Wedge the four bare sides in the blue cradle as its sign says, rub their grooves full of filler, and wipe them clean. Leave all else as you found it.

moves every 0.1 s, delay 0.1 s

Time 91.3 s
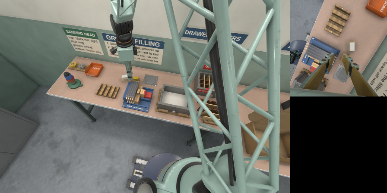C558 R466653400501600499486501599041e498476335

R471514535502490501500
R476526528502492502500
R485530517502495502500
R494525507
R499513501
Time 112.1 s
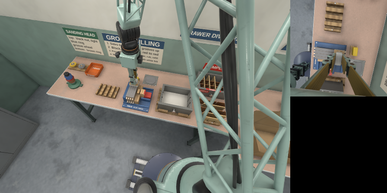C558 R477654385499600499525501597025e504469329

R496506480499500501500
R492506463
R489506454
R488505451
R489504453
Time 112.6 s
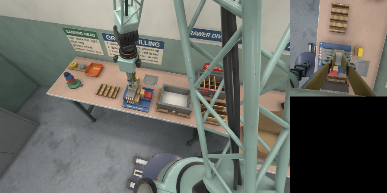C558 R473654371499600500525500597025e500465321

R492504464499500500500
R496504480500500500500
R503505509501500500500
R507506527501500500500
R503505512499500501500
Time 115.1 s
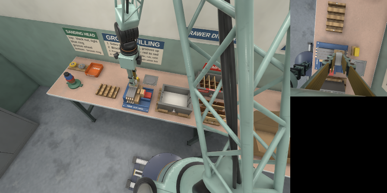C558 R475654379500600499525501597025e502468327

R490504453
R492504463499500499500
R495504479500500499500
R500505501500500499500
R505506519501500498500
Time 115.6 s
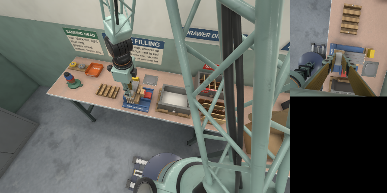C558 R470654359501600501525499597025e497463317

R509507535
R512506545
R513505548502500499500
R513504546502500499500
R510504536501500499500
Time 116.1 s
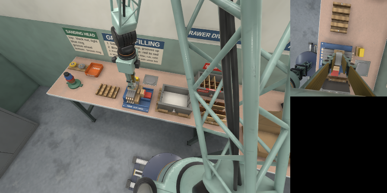C558 R475654380501600500524500597025e502469328

R506504521500500500500
R500505499499500499500
R495506480498500499500
R491507463
R489506454
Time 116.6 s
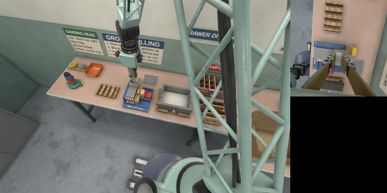C558 R476654383500600499525501597025e503469329

R489505451
R490504454498500499500
R492504464499500499500
R495504479500500499500
R501505500500500499500
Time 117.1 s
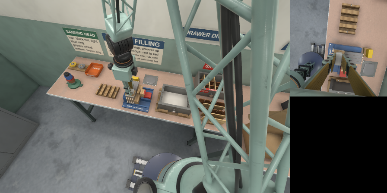C558 R470654360501600501525499597025e496463316

R505506518501499498500
R509507535
R511506545
R513505549502501499500
R513504546502501499500
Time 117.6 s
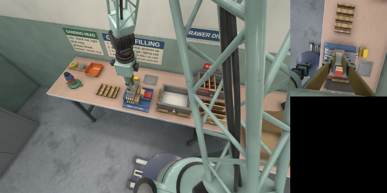C558 R473654372501600500524500597025e500466323

R510504535501500499500
R506504520500500500500
R500505500499500500500
R495506481498500499500
R491507464
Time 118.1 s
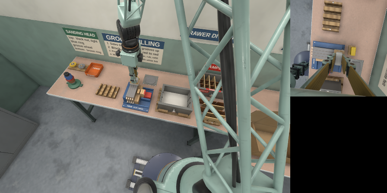C558 R476654385500600499524501597025e503469329

R489506454
R489505451
R490504453498500500500
R492504463499500499500
R495504477499500499500
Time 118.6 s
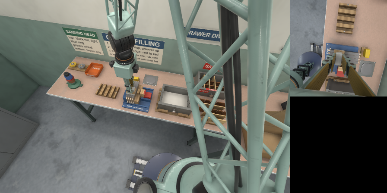C558 R471654362501600500525500597025e497463317

R498504489
R500504495
hold
hold
R503505509501499498500
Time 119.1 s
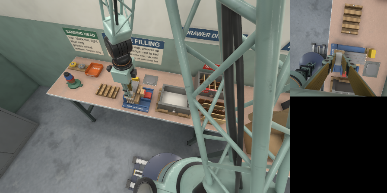C558 R470654358501600500525500597025e496463316

R506506522502499497500
R509507538502500498500
R511506547
R513505548502501499500
R513504546502500499500
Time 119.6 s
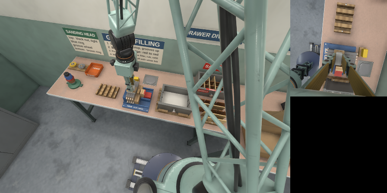C558 R473654372501600500524500597025e500466323

R510504535501500500500
R505504519500500500500
R498505491499500499500
R493506472499500499500
R497506487501500499500
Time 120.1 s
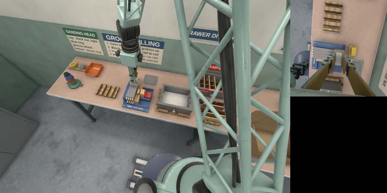C558 R476654383500600499525501597025e502468327

R505504516502500499500
R507504524
R504505513499500500500
R499505495498500499500
R495506480498500499500
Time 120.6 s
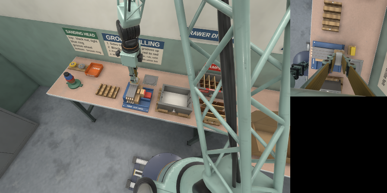C558 R477654387500600499524501597025e504470330

R491507463498500499500
R488506454
R488505451
R490504453
R493504463499499499500
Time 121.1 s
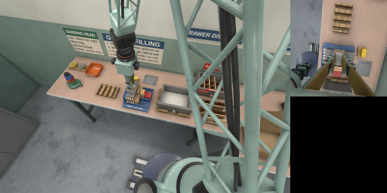C558 R472654366501600500525500597025e498464319

R495504479500500499500
R500506500501500498500
R505506519501500498500
R509507536
R512507546
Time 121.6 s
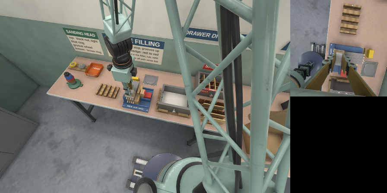C558 R471654362501600501524499597025e497464318

R513505548502500499500
R513504546
R510504535501500500500
R505504518500500500500
R498506491500500499500
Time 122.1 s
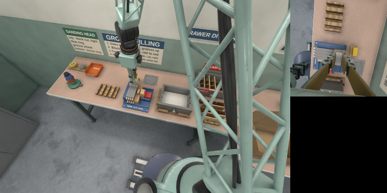C558 R477654386500600499524501597025e504470330

R493506472499500499500
R497505487500500499500
R505504517502500499500
R507504524500500500500
R504505513499500500500
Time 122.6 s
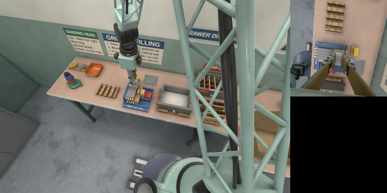C558 R477654385501600500524500597025e503470330

R499505495499500500500
R494506480498500499500
R490507463
R489506454
R489505450
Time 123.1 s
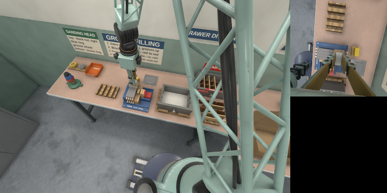C558 R475654379501600500525500597025e502468326

R489504453
R492504464499500499500
R496504478
R498504488499500499500
hold
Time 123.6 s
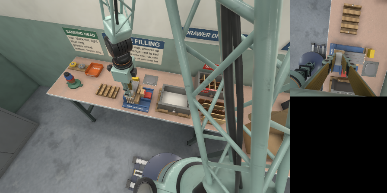C558 R470654359501600500525499597025e496463316

R500504498
hold
R501504501
R503505510501499498500
R506506523502500498500
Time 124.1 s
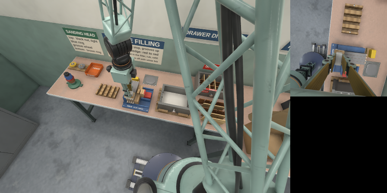C558 R470654358501600500525500597025e496463316

R509506536502501498500
R512506546
R513505548502500499500
R513504546
R510504535501500500500
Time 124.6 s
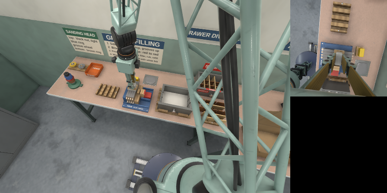C558 R475654380501600500524500597025e502469328

R505504521500500500500
R500505500499500499500
R495506481498500499500
R491507463
R489506454
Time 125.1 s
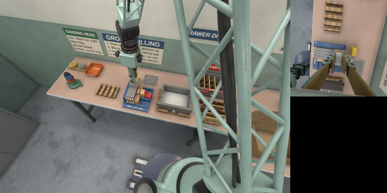C558 R476654384501600499525501597025e503469329

R488505450
R490504453
R492504463499500499500
R495504479500500499500
R501505500500500498500
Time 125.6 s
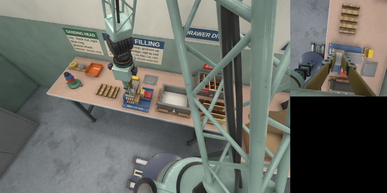C558 R470654360501600501525499597025e496463316

R505506519501500498500
R509507536
R512506545
R513505548502500499500
R513504546502500500500
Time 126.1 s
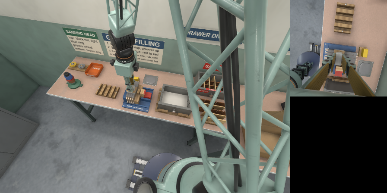C558 R473654372501600500525500597025e500466323

R510504535501500500500
R505504521501500500500
R500505500499500499500
R495506481498500499500
R491506463
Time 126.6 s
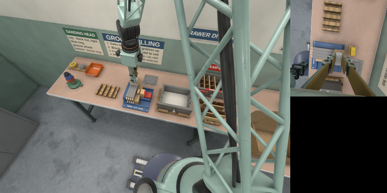C558 R477654385500600499525501597025e503469329

R489506453
R489505451
R490504453
R492504464499500499500
R495504479500500499500
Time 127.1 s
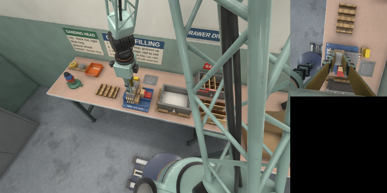C558 R471654364501600500525500597025e498464319

R500505500500499498500
R505506518501499498500
R509507536
R512506545
R513505548502501499500
